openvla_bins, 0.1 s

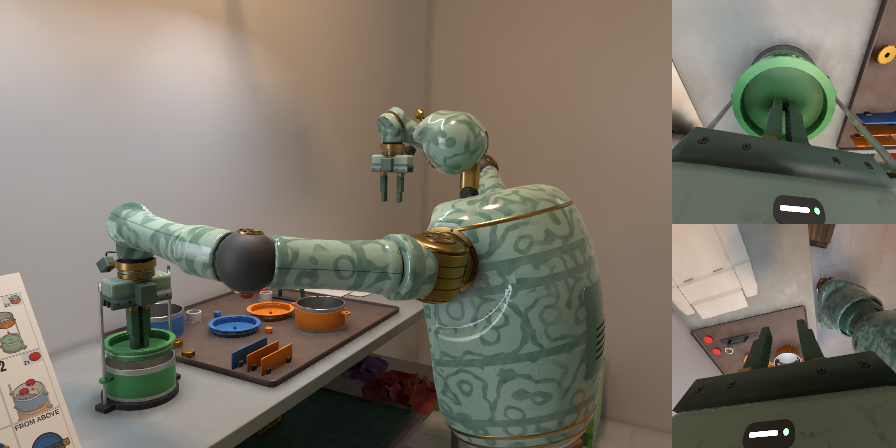R 159 -75 1633, -1 99 14, 86 7 -50, 36. L -356 213 1038, -1 99 14, 71 -9 70, 7. Base. Camera 462, 1 -99 -14

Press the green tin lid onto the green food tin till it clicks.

128 128 128 128 128 128 83 128 128 128 128 128 128 1 128 128 128
